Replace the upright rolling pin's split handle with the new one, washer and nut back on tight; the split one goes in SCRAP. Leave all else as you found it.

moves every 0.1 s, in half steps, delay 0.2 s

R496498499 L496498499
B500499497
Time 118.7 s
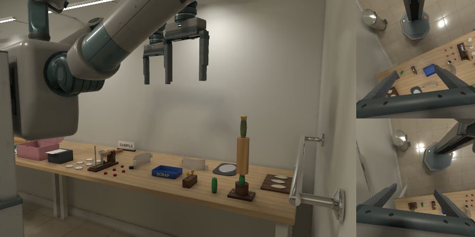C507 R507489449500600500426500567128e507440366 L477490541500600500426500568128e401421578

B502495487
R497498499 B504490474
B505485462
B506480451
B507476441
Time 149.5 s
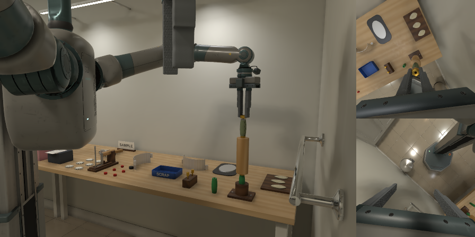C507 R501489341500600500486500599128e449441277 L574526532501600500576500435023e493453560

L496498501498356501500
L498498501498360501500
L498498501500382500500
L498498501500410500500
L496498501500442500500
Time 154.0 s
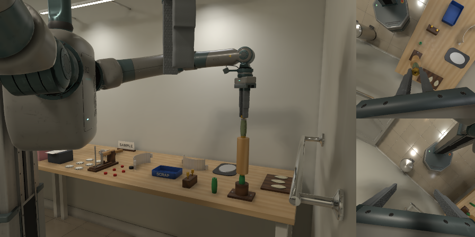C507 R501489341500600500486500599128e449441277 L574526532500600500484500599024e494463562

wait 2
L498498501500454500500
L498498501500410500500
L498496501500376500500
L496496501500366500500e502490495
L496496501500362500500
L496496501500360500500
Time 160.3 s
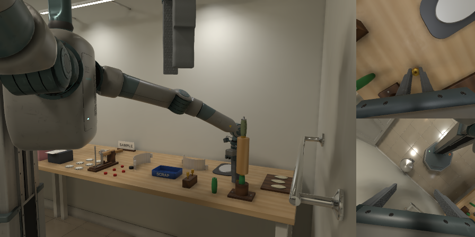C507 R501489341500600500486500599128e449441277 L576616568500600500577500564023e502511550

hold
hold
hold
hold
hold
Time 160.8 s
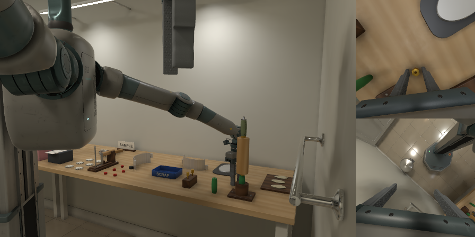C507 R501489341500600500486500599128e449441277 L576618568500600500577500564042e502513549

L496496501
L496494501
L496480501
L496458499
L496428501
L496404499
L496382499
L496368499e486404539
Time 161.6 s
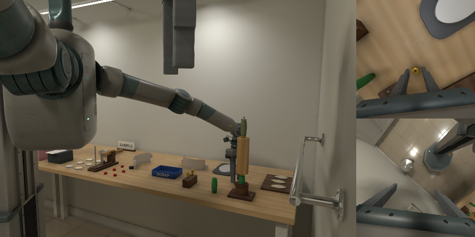C507 R501489341500600500486500599128e449441277 L576612568500600500577500564042e501507553

L496360499e484404533
L497358499e486406526
L496360499
L497360497
L496360495
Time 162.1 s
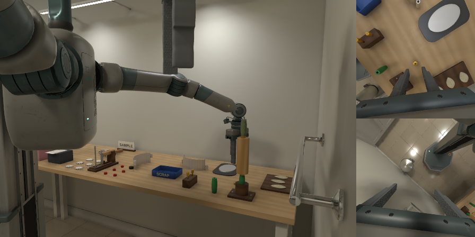C507 R501489341500600500486500599128e449441277 L576586568500600500577500564042e497487563

L497358491
L497360484
L495360480500500500500
L496364470
L494368460
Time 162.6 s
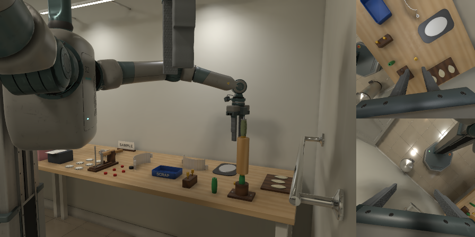C507 R501489341500600500486500599128e449441277 L576554566500600500577500563042e492467566

L493378439
L494392422e503436471
L493408401
L491426389
L491446389
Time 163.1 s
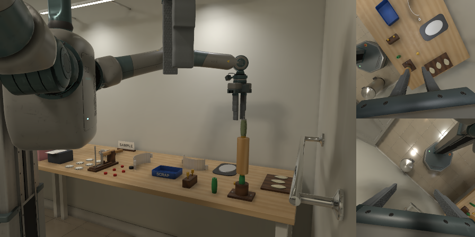C507 R501489341500600500486500599128e449441277 L576528555501600500577500564042e490453563

L492470399
L493504424
L495534451
L496548476
L497546492
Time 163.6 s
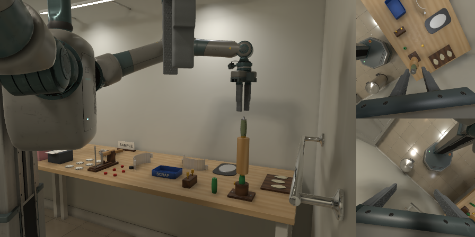C507 R501489341500600500486500599128e449441277 L575520535500600500577499564042e492447558

L496534501
L497520503
L496510501
hold
hold
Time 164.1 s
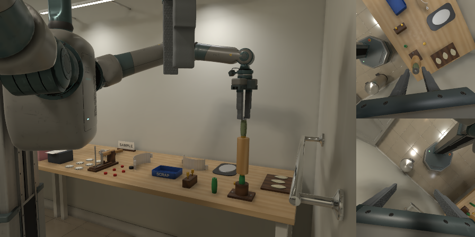C507 R501489341500600500486500599128e449441277 L574529533500600500577500564042e493450558

hold
L498500501
L500502500500500500460
L500500500500500500460
L500500500500500500460
hold
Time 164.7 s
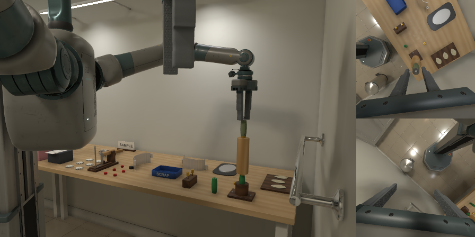C507 R501489341500600500486500599128e449441277 L575529532500600500577500563042e494451558

L496498501500500500466
hold
hold
hold
hold
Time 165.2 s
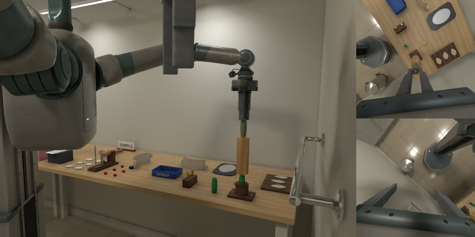C507 R501489341500600500486500599128e449441277 L575530532500600500577500563022e494451558

hold
hold
L498480501
L499460503
L496436506
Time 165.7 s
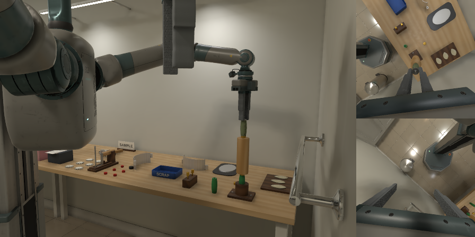C507 R501489341500600500486500599128e449441277 L575529532500600500577500563022e494451558

L490430514
L478446533
L465474557
L450510581e453504553
L443536598e446516563
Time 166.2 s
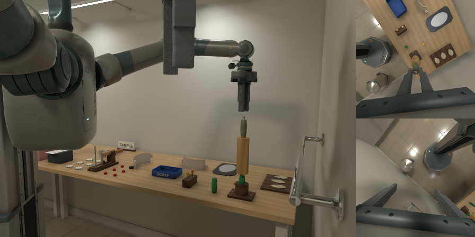C507 R501489341500600500486500599128e449441277 L574519534500600500577500563022e492446558

L441560603
L443574598
L449592586
L457604570
L466616554
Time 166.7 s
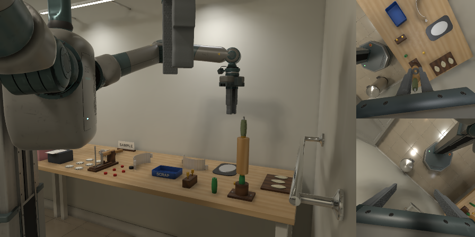C507 R501489341500600500486500599128e449441277 L562528555500600500577500563022e478452574

L473622543
L480628533
L483630525e503572514
L487632517e508580510
L491632512e513574502
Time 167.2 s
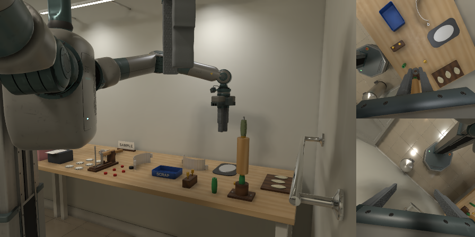C507 R501489341500600500486500599128e449441277 L556553565499600500577500563022e476465580

L494634506
L497634503
L496634501
L498634501
L498632501
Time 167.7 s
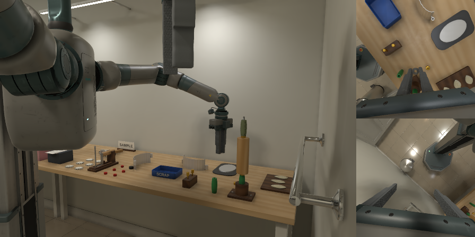C507 R501489341500600500486500599128e449441277 L555579567499600500577501563022e478477579

L497628499
L498616501
L497600499
L498574501
L497552499
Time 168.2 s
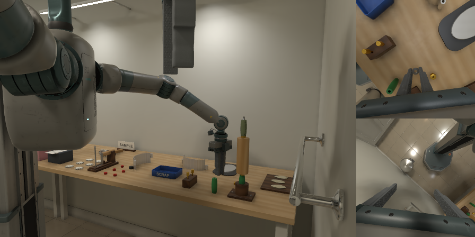C507 R501489341500600500486500599128e449441277 L555607567499600500577501563022e484493575

L498528501
L498514501499500498520
hold
hold
hold
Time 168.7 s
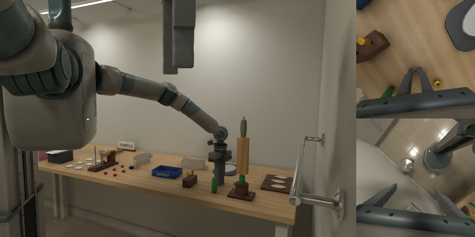C507 R501489341500600500486500599128e449441277 L555618567500600500577500564028e486501572

hold
hold
L498484501
L498460501
L500424500e493448515
L497396499
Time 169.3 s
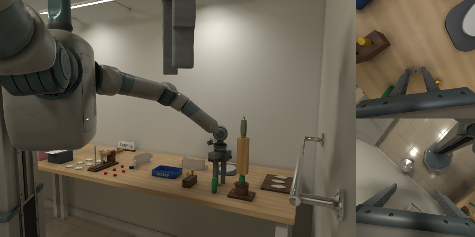C507 R501489341500600500486500599128e449441277 L555617567500600500577500563042e485501572

L497374499
L497362499
L498356501
L497356499501500502503
L499356498
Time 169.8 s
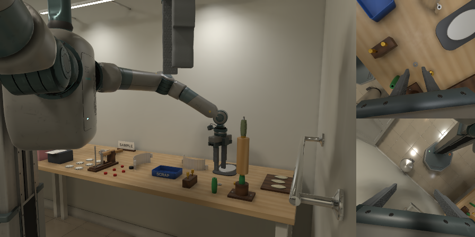C507 R501489341500600500486500599128e449441277 L555594567501600500577499563042e481487577

L500354494e483430506
L501354491e487428500
L505354485
L509358478
L515360469498500501503
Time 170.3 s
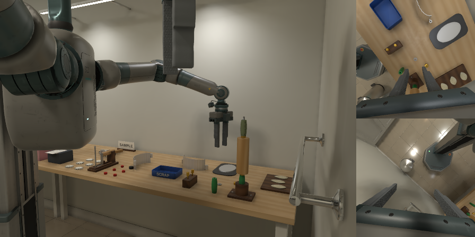C507 R501489341500600500486500599128e449441277 L556561566500600500577499563045e475469581

L520364459
L526370446
L535384431
L544398415e555446438
L552414401
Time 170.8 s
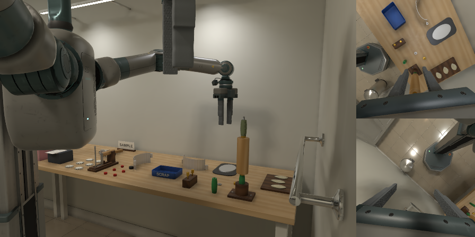C507 R501489341500600500486500599128e449441277 L560536559500600499577500563048e476459578

L557430395
L552454401
L544482415
L530524441
L516558467
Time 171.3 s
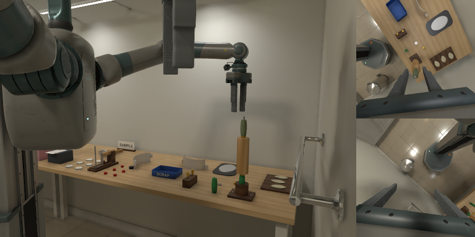C507 R501489341500600500486500599128e449441277 L571520539500600500577500563048e488449564

L506584487
L499594498
L498582501
L496562501
L496536501
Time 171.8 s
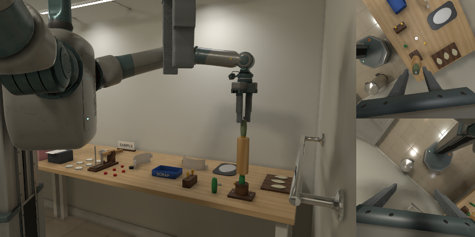C507 R501489341500600500486500599128e449441277 L574536532500600500577500564048e494456560

hold
hold
L498500501
L498500501500500500460
L498498501500500500460
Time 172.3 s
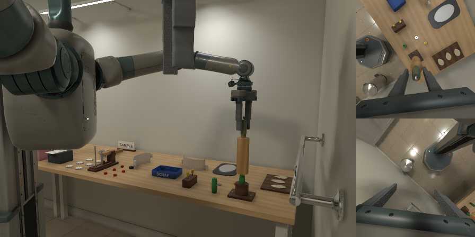C507 R501489341500600500486500599128e449441277 L574540532500600500577500563048e495459560

L498498501500500500466
hold
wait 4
L496478501
L496454501
L496424501
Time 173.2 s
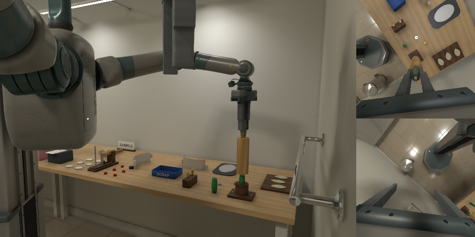C507 R501489341500600500486500599128e449441277 L574541532500600500577500563025e495459560

L496404501
L498392501e495448480
L496388501
L494392502
L487404507
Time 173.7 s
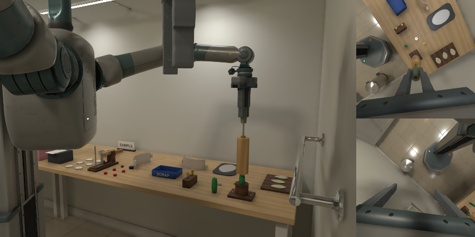C507 R501489341500600500486500599128e449441277 L574524533500600499577500563025e493452559

L471432521
L449464541
L424504563505500502500
L406534577508500506500
L399558580510500509500
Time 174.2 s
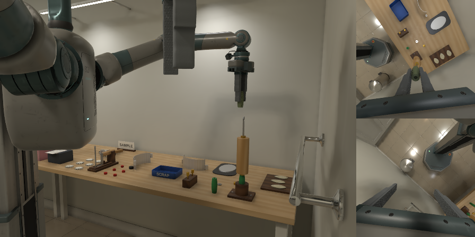C507 R501489341500600500486500599128e449441277 L569509536500600500577500563025e489443560

L399570580510500511500
L400574577510500511500
L400576577512500511500
L402578577512500511500
L403578579512500511500e439534549
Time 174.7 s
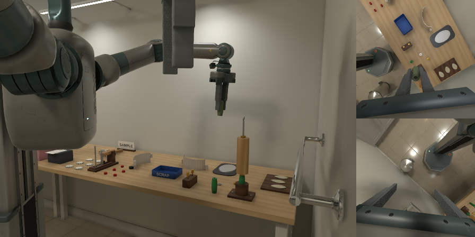C507 R501489341500600500486500599128e449441277 L549521553494600507577500563025e474447575

L402580577510500511500e439546549
L402580577512500511500e437558550
L402582577512500511500
L404580576512500511500e440562540
L404582576513500512500e440562536
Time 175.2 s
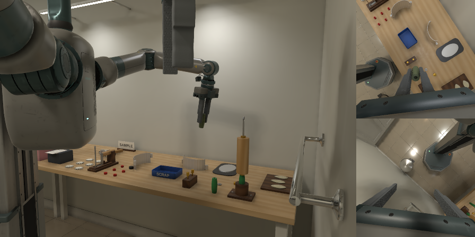C507 R501489341500600500486500599128e449441277 L529538569487598516577500563025e460457586

L405582574515500512500e443558531
L407584573515500512500e446560527
L407584573517500513500e449564524
L409586572517500513500
L409590572518500515500e463560515
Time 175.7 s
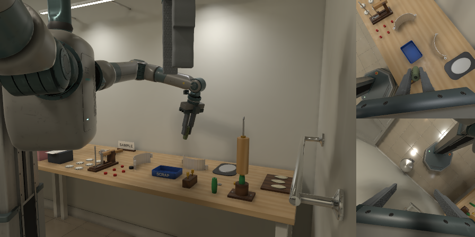C507 R501489342500600500486500599128e449441277 L510556585479595525577500563025e447469594

L412592569520500516500
L416596568523500517500
L423600563526500520500e508550497
L431604556529500522500e529556492
L447604542527500522500e546564486
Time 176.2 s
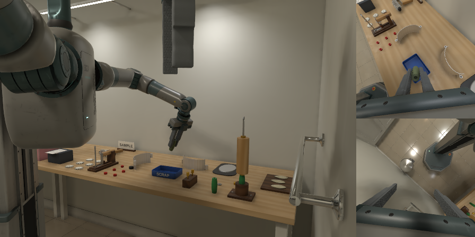C507 R501489342500600500486500599128e449440277 L490578601467586540577500564025e439483597

L466596525523502517500e553564481
L483578512514502510500e547552482
L492558503e531536487
L497532499e523514492
L497514499500500500500e511506496
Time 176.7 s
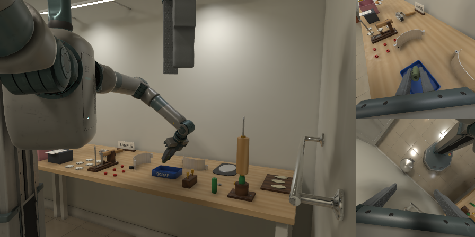C507 R501489342500600500486500599128e449441277 L483596607457575551577500563025e447493595

hold
hold
hold
hold
hold
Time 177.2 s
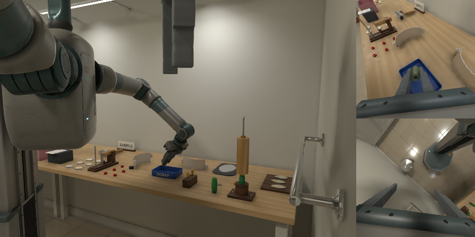C507 R501489342500600500486500599128e449441277 L483599607457574552577500563025e449495594

L499498498
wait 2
L500512500
L501528502
L501544504
L502550506e511540490
L501544504
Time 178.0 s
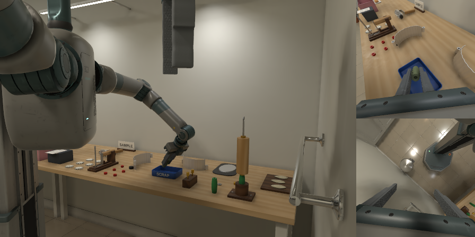C507 R501489341500600500486500599128e449441277 L483602607457574551577501563025e450496593

L501534502
L498520501
L498510501499500498520
hold
hold
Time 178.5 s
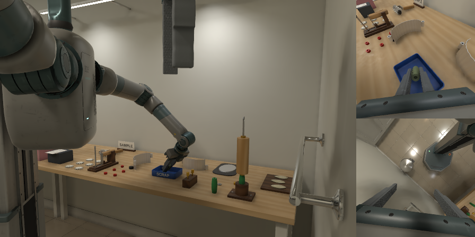C507 R501489342500600500486500599128e449441277 L484610608457574552577500563025e452502592

hold
hold
hold
L499480498499500498500
L499460498494500496500
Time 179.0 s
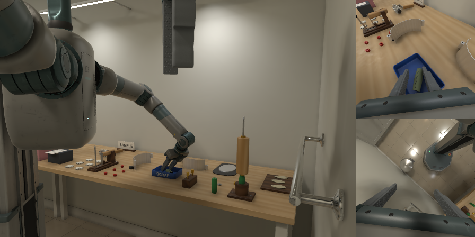C507 R501489342500600500486500599128e449441277 L484611608458575551577500563045e452503592

L502428495488500491500
L505406490483500487500
L522394473479500482500
L539398454476500479500
L562418429473500478500
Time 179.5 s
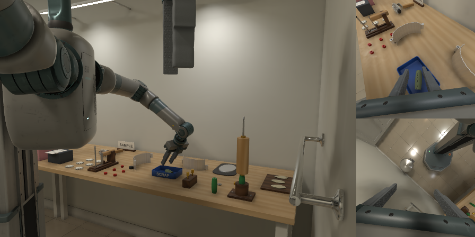C507 R501489342500600500486500599128e449441277 L485599607462580546577500563045e445497595

L578438413476500479500e516472498
L587462404477500483500e545482490
L591478398480500486500e562490484
L593488397480500486500
L593494395482500485500
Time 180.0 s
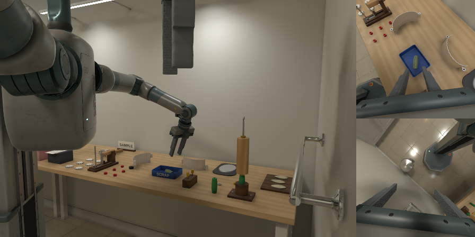C507 R501489342500600500486500599128e449441277 L499585591475592531578500563045e441489597

L593498395481498483500
L592502394480500484500
L593502395480500486500
L593502395482500485500
L595506395484500484500
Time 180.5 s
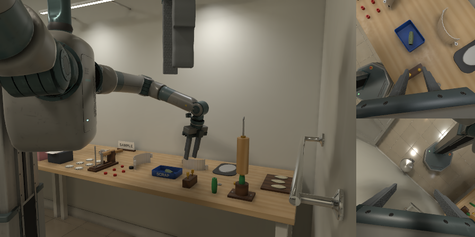C507 R501489341500600500486500599128e449441277 L519584570485597518577500563045e455490592

L593510397482500485503e573512460
L586522402480500484500
L576532414479500482500
L554544437485500486500
L534548463490500491500
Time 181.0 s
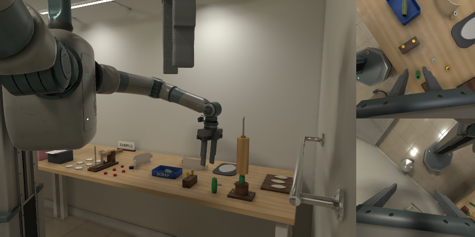C507 R501489341500600500486500599128e449441277 L538587548495600505577501563048e470493585

L514544485
L502538495
hold
L498510501
hold
